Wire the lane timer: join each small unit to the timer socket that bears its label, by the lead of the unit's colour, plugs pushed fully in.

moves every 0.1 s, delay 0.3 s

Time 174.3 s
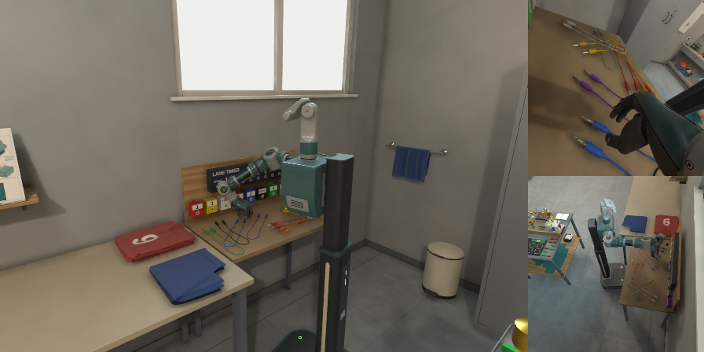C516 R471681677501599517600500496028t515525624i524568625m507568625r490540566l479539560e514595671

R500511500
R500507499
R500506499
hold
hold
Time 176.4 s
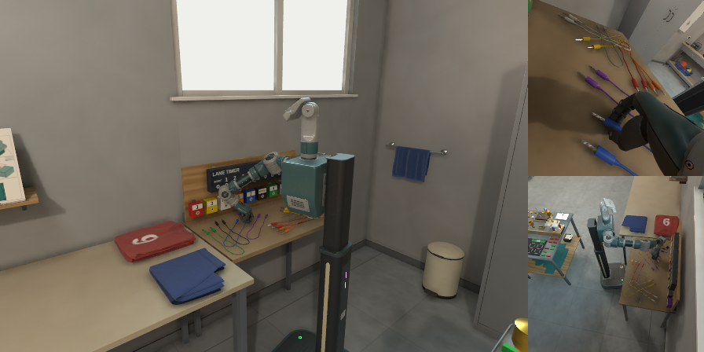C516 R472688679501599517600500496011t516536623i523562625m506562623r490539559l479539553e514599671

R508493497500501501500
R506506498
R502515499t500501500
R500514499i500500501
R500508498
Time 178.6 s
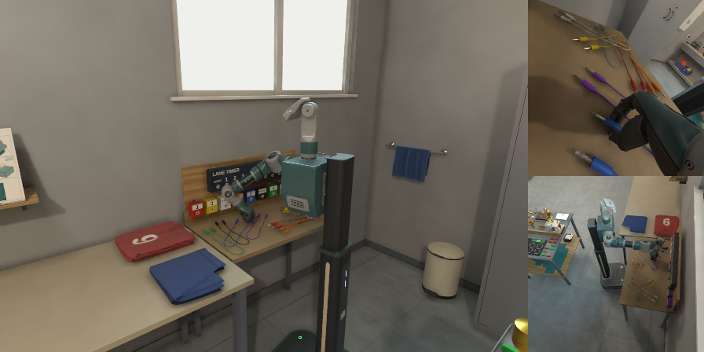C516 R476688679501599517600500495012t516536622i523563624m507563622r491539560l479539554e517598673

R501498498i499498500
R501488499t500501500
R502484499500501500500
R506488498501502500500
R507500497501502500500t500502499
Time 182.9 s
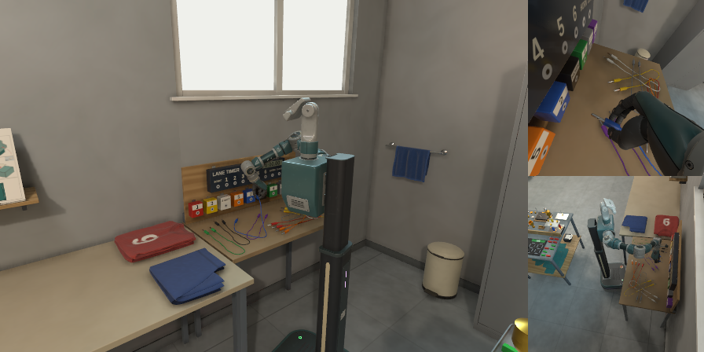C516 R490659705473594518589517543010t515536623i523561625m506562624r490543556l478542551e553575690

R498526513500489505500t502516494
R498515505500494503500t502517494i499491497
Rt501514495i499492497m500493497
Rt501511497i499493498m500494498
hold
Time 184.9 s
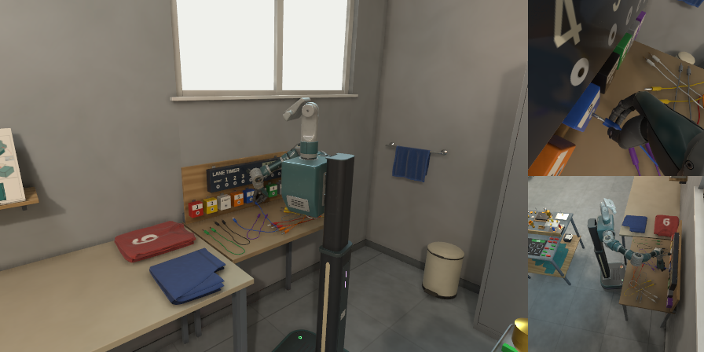C516 R486673721458590512573526564010t515536624i524561625m506561624r490543556l478542551e559586693

R501495500
R501492502502501501500
R499492502503501502500
R498495502503501503500
R497497502503501503500t501513496i499495499m500493497
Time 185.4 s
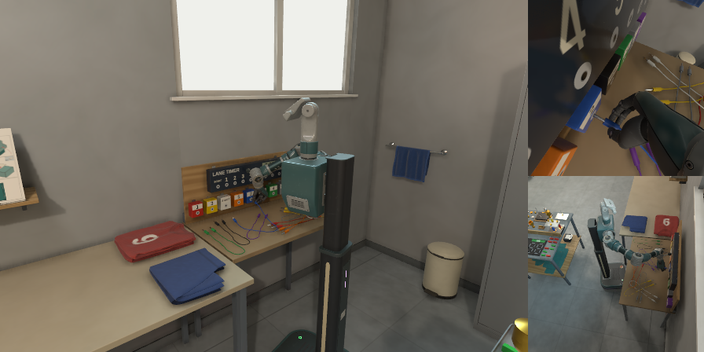C516 R485672721458590513573525563010t515536624i524561625m506561624r490543556l478542551e560585693

R497498502503501502500t502514495
R497499502t502515494i499494498m500492496
R497499503t503517493i499493498m500491496
Rt503518493
hold
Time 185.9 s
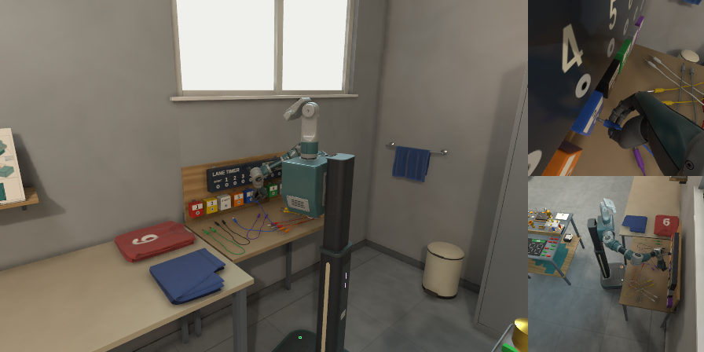C516 R484670723455588517573525563009t514537624i523560625m506561624r490543556l478542551e560585693

Ri499493498
hold
Rt502514495i499495498m500493497
R499500499t501505498i500498499m500498499
R500501499t500499500i500501500m500501500
R500502498500501500500t500499500i500501500m500501500
R501503497501503500500t500499500i500502500m500502500
R503503494501508501500t500499500i500502500m500502500
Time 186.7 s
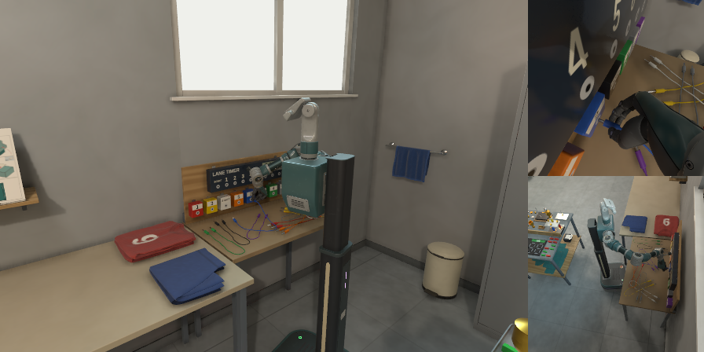C516 R484670723455588517573525563010t515536624i523560625m506561624r490543556l478542551e559585693

R505502490501513501500t500499500i500502500
R507501488502516501500m499500500
R507500487502518501500m500498500
R506500489502517501500t500499500r500500501
R504500492502514501500l500500501
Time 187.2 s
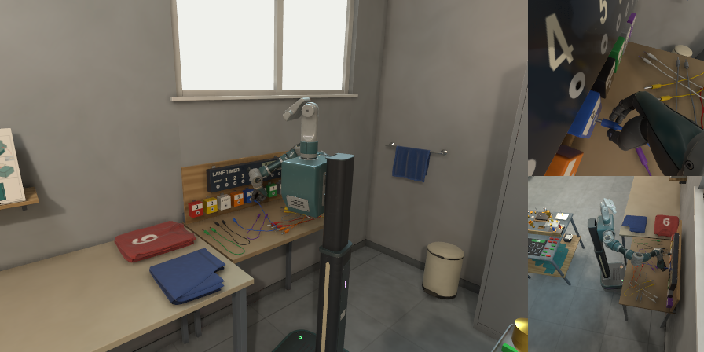C516 R485672721457587524581525553015t515533624i523563625m506564624r490543556l478542551e557587692

R502500495501509500500t500497500m500501501r500498504l501498503
R501499498i500501500r500500504l501498505
Rm500502501r500498506l500499503
Rr500500504l500499502
Rt500501500i501498500m500498500r500498505l500499504
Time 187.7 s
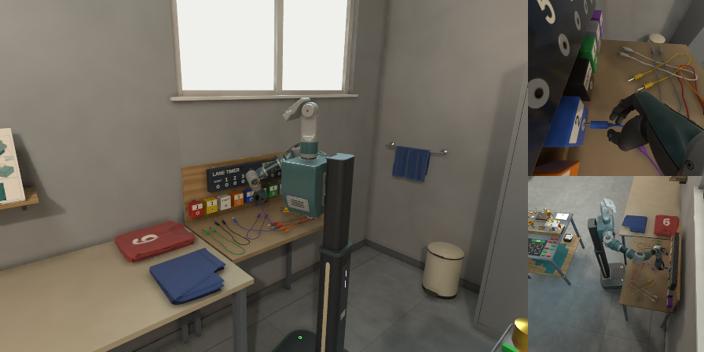C516 R488672718463585536591525533016t515532624i523563625m506562624r490542558l479541553e554588692

R500499498t500504500i501496500m500496500
R501498498500499501500i500496500m500496500
Ri500496500m500496500
Rt500503500i500495500m500496500
Rm500495500
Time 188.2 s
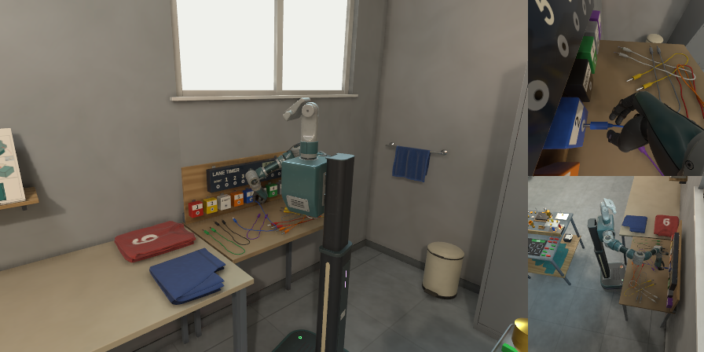C516 R488672718463586536591525533014t515533624i524561625m506561625r490540565l478539559e554588692

R499500499t500503500i500495500m500495500
Rt500503501i500495500m500495500
R499499500i500495500m500495500
R498499501t500498500i500497500m500495500
R497499503i499500500m500494500
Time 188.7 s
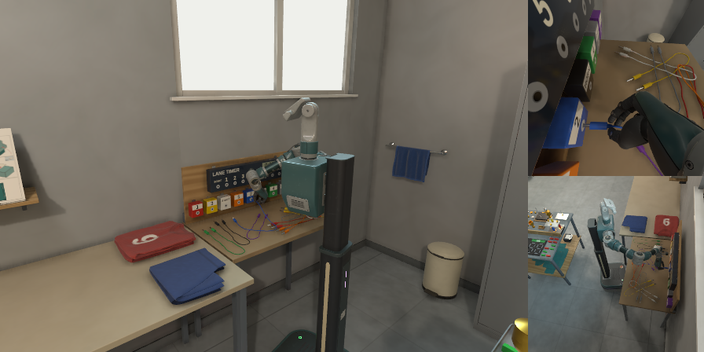C516 R488672718462585536590526534004t515536624i524555625m506555625r490540566l478539559e554588692

R495499504500500500500t502508498i499496499m500497498
R493499505t503522493i497491496m499492494r500501498l501501498
R492498505t505533486i496485493m498487491r500500497e491497498
R491498506t506534483i495482491m498485490l501500497e491497498
R490498508m498486491r500500497l500500498e492499498
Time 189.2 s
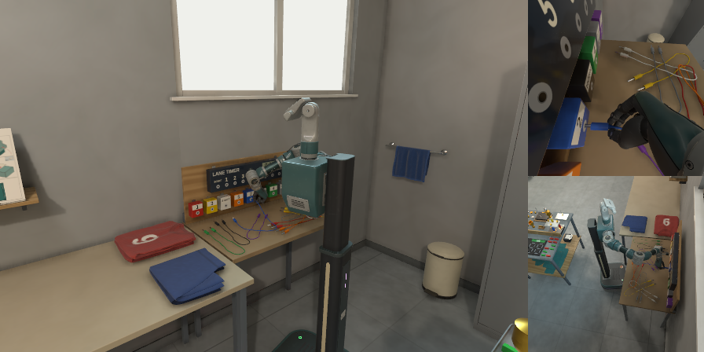C516 R487672719462586535590526534000t514536624i524553626m507551626r490540566l478539559e553588692

R491499508r500500497l500500498e495502499
R490497507i492483493m499488493r500500497l500500498
R490497507t505532484r500500497l501501498
R490497507
Rr500501497l500501498
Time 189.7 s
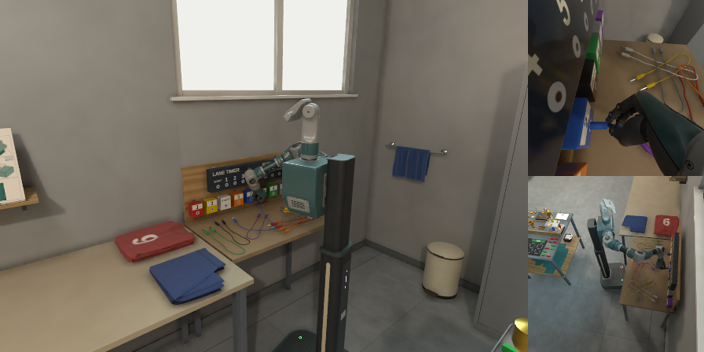C516 R486672721463586535591525532000t514540624i528552625m506546622r490540561l479540555e550588691

hold
hold
R488497509i492483492r499501498l500501498
R487498511
hold
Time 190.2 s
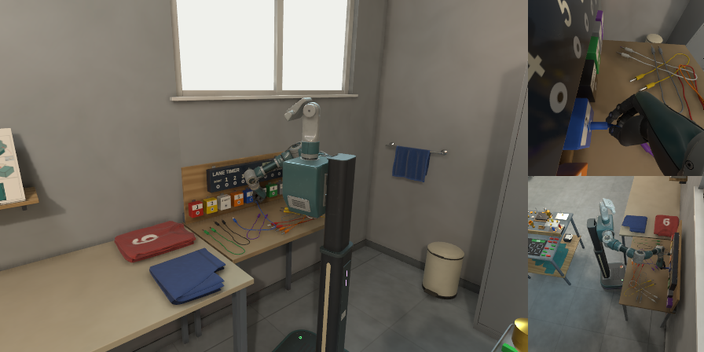C516 R486672721464586535591525532000t514540624i528552626m505545622r490541558l479541552e550588691

Ri499478491r500502499
R492498508
R492498508
hold
R492498509i497478491
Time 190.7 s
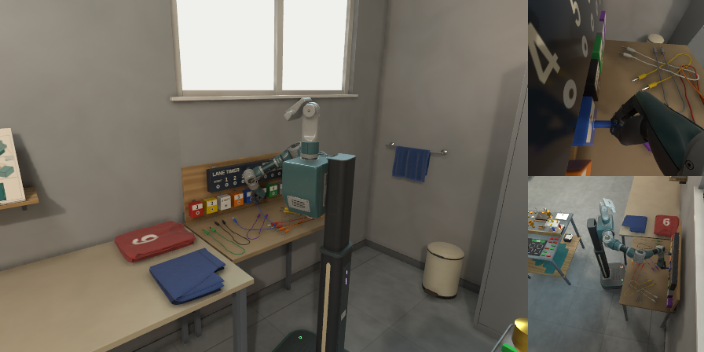C516 R484672722463586535591525533000t513543623i520557627m505546623r490542556l478542551e549588691

R496498503t504519491i499485493m500496497r500499502l500499501
R500498499t502499498i500501498m500511501r500498506l501498505
R499497499t500485501i499512500m501517502r500499506l501498508
Rt500482501i501515500m501520503r500498508
R500496498t500482502i500512499m502516502r500499505
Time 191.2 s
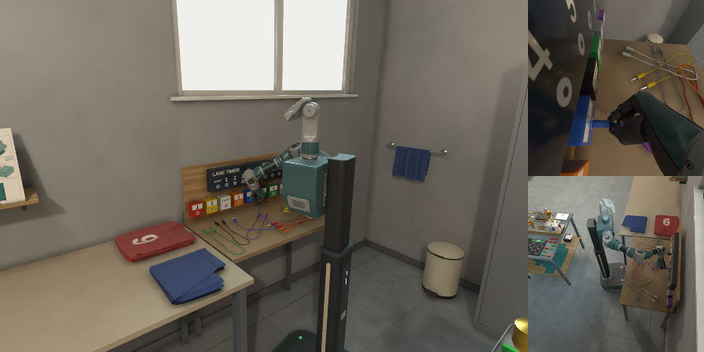C516 R485672721463586535591526533000t515542623i525556627m505546622r490543556l478541551e550588691

R502495496t500492501i499504499m501508501l500500502
R504492495t500499500r500500502
R505489494i500498500r500500501
R506486493
R507484492
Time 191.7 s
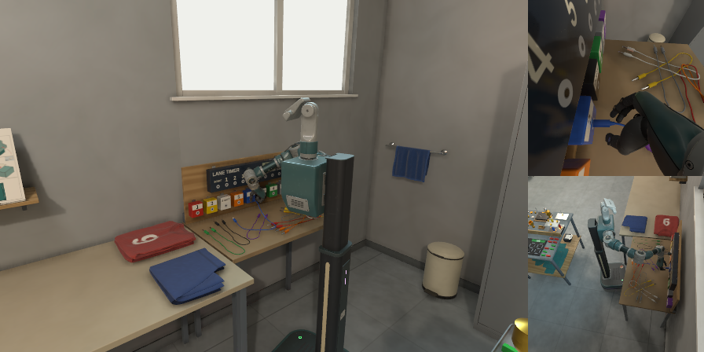C516 R485671721462585536590526534031t515524625i524570625m506569625r490540565l479539559e552587691

R509485487498500498500
R512487479497499495500
R508487467496498493500
R501487457496498493500
R487493454496498493500
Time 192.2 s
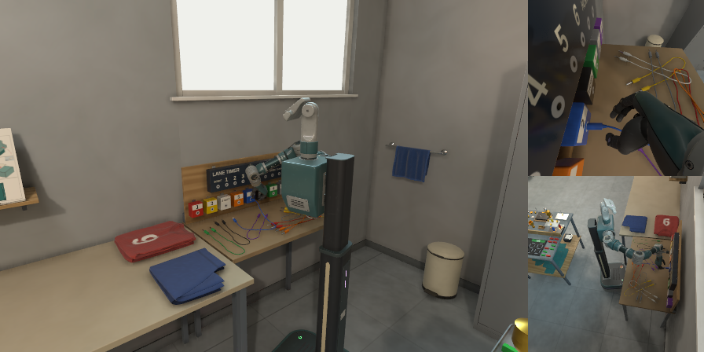C516 R489664716463587534591525534028t515525624i524568625m506569625r490540566l479539560e556583692

R475499456497498492500
R466505461497499492500e450504485
R463509465496499492500e448507481
R461512468496499493500
R461515468496499493500
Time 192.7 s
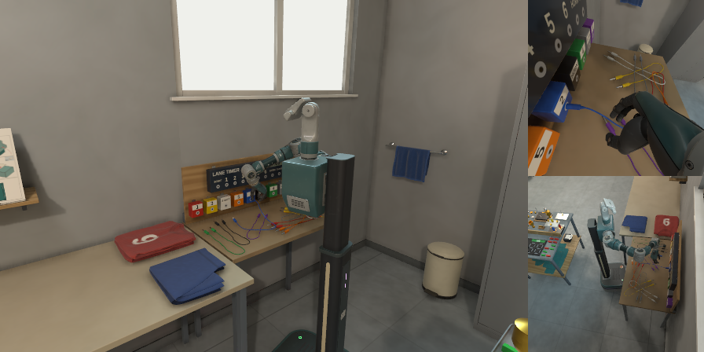C516 R484661695474593527592515536028t515525624i524568625m506569625r490540566l479539560e541582688

R463520469496499493500
R466523471496499493500
R474523477497499494500
R484520483498500495500
R493512490499500498500
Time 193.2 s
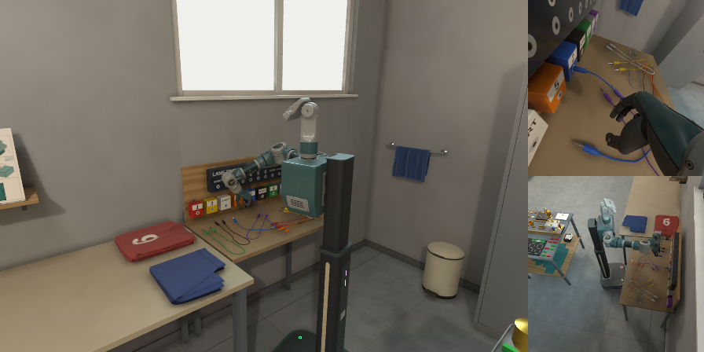C516 R465670679487597520593505536028t515525624i524568625m506569625r490540566l479539560e517591674

hold
hold
hold
hold
hold
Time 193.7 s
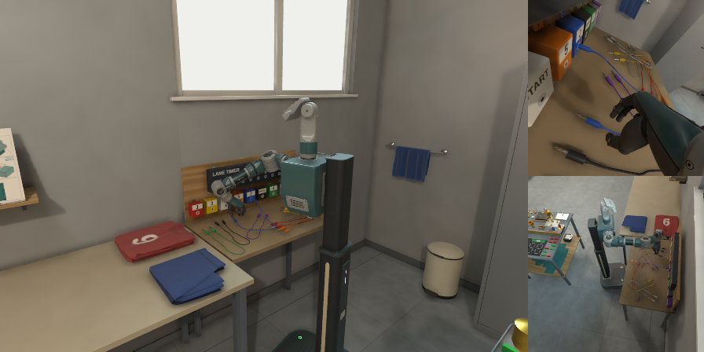C516 R459677673492598518593501537028t515525624i524568625m506569625r490540566l479539560e511596668

hold
R500498500503500502500
R500496501505501505500
R500497501508502507500
R501500500509503508500
R501503498509502507500
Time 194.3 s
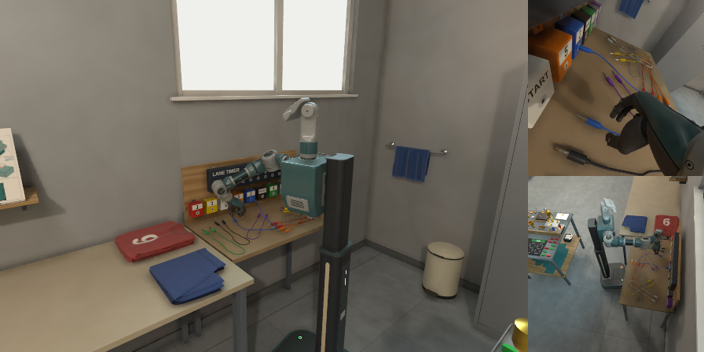C516 R458676674489597521593503536028t515525624i524568625m506569625r490540566l479539560e511595669

R501504498507502506500
hold
hold
hold
hold
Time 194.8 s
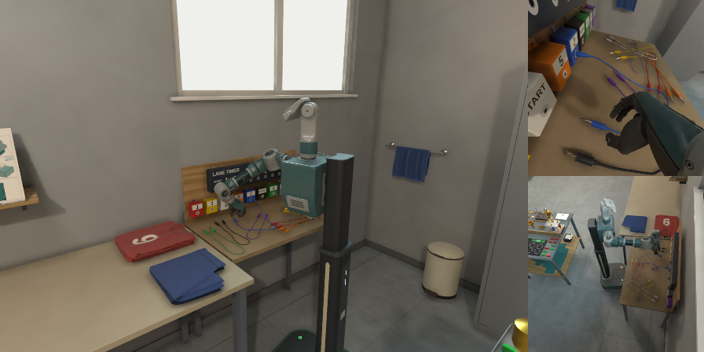C516 R458677674480592533594509533028t515525624i524568625m506569625r490540566l479539560e512595670

R499505506501500500500
R498510513501499500500
R498515515501498500500
R498516513
R499516508501498501500
R500514503
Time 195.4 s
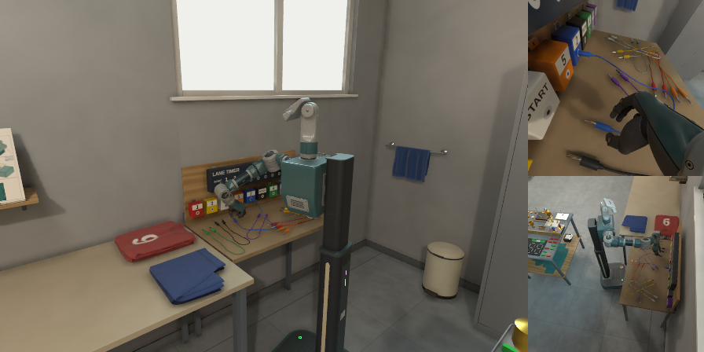C516 R457680679479592534593508535028t515525624i524568625m506569625r490540566l479539560e512597669

R500510500
R500507499
Rm500500501
hold
hold
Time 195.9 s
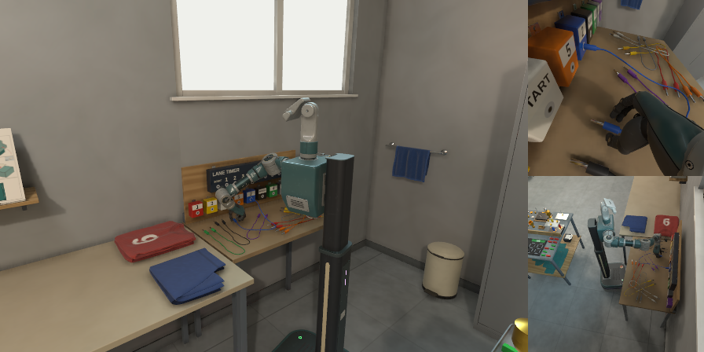C516 R457686681478591535593509536028t515525624i524568625m507568624r490540566l479539560e512601669

R499502499t500504500i500495500m500498501
R500500499
Rt500504500i500495500m500497501
Rt500504500i500496500m500497501
R500501498i500497500m500497501
Rt500503500m500497501
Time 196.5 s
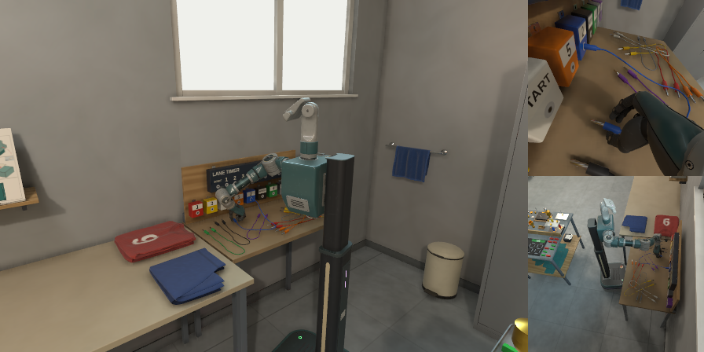C516 R457686682478591534593508536020t515529624i524563625m507565624r490540566l479539560e512601669

R502501497t500501500i500498500m499500501
R505501497499500499500t501507498i499496499m499498499r500500499l500500499
R508501497494499496500t501515496i499493498m499495498r500500497l501500497
R509501498490499492500t502518494i499492497m500494498
R508502499488499489500t501511497m500496499r500500497
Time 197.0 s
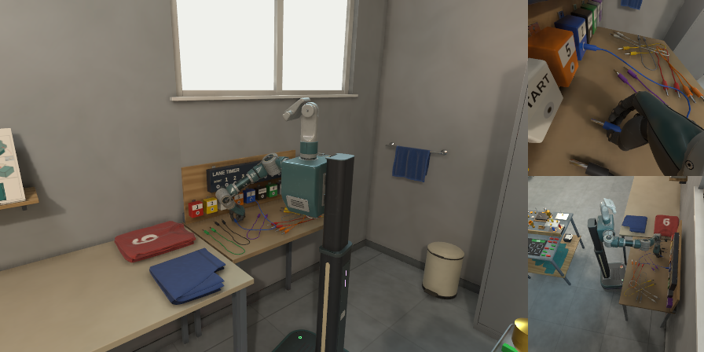C516 R458686681478592534593508536012t515533624i524559625m506561624r490540566l479539559e512600669

R507503499488500489500t500507497i499494498r500500497l500500498
R505503498492500492500t499502499i499498499m500498499l500500498
R503504498496500497500r500501498
Ri499498500m500499500l500501499
Rt499505499
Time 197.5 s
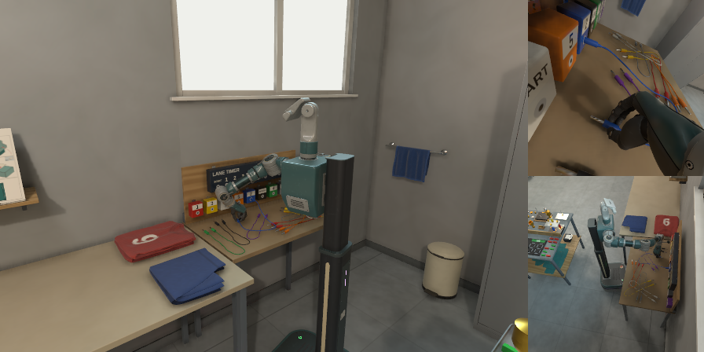C516 R461687681492598518593501537009t516535623i524557625m506560624r490540561l479540556e512602669

Rt499504499i500498500
R501501498t500502500i500499500l500499500
R500500499501500500500t500499500i500500499m500500499
R500500500500499500500t500499500i500502500m500502500
R499500499500498499500t500498500m500503500
R499502499500498499500t500498500i500503500m500503500
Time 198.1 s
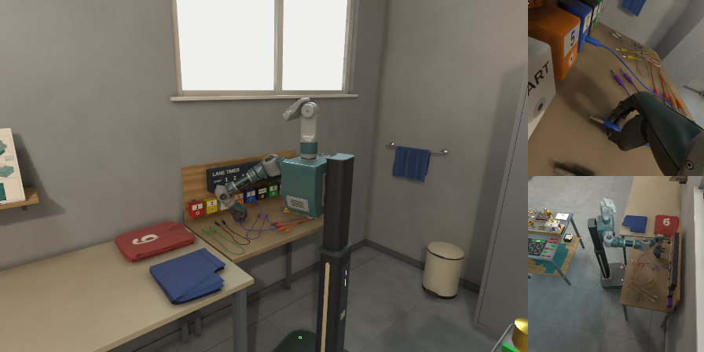C516 R461687681492598517593501537010t516533624i524558625m506560624r490541560l478540555e512602669

R500504498t500497500i500503500
R501504499t500498500i500503499m500502500
Ri500501500
Rm500503501
Rm500503502
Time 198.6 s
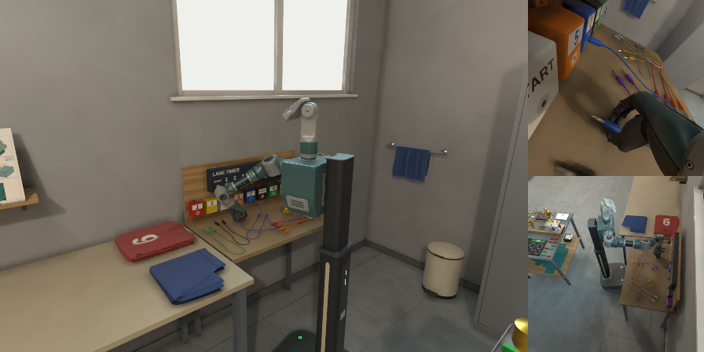C516 R461687681493598517592500539016t516531624i524562625m506562623r490541560l478539555e512602668

hold
Rt500498500m500503502
Rm500504502
Rt499499501i500499501m500503503r500499506l501500505
R502501498500501499500t499501501i500497500m500500502
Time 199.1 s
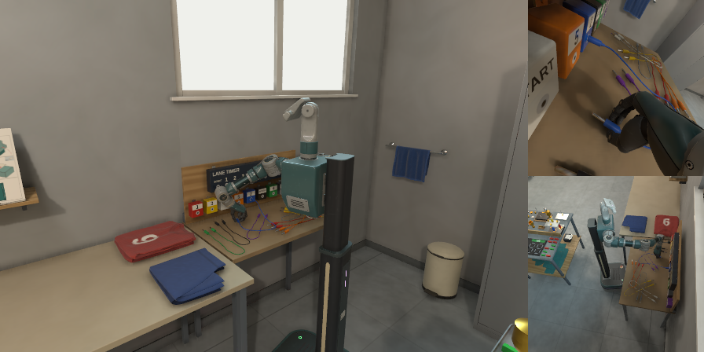C516 R461687681493598517592500539017t516531623i524562625m506562623r490541560l478539555e512602668

R503501497501502497500i500496500
R503502497501503497500t499504501i500495500m500498502
R502502497501502497500i500496500m500497501
R502503498t499503500i500499500
Rt499500499m500495500
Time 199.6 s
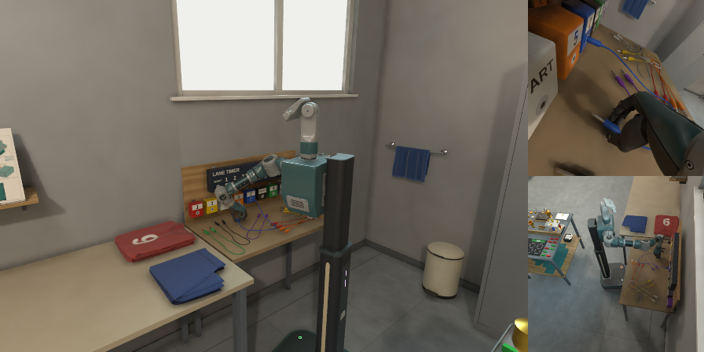C516 R461687681495598518593498537015t516530624i524559625m506561624r490540566l479539559e511603667

Ri500501499m500495500
Rt499503499i500499499m500501500
Rt500512497i499496499m500499499r500500499l500500499
Rt500520495i499492498m500497498r500500497l500500497
Rt501523493i498490497m499492497
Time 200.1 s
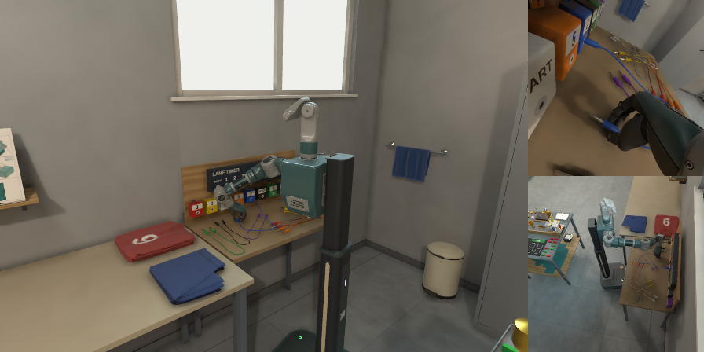C516 R462687681497598518593496536013t516529625i524558625m506556625r490540566l479539560e511603667

Rt501521493i498489496m499492496r500500497
Rt501520493m499491496r500500497l501501498
R501499499l501501498
R501493499r500500497l501501498
R500483499r500500497l500500498
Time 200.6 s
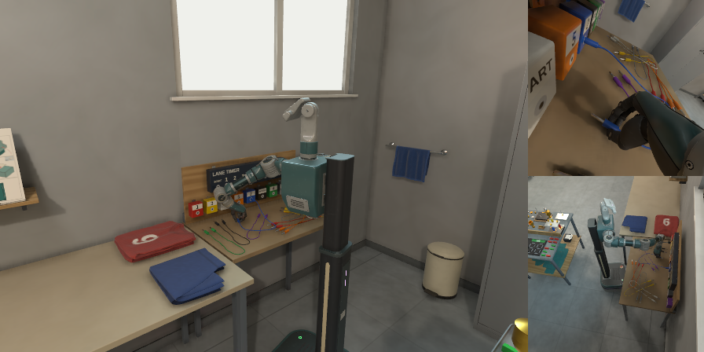C516 R462687681497598518593496536009t516533624i524557625m506557625r490540562l479540556e510603667

R500475498501500501500t501514496i498492498m500494498l500500498
R501471498504500504500r500501497l500500498
R503470497507500506500l500501498
R504462498510499509500i499492497m500494497
R506455498511498511500r499501499l500501499
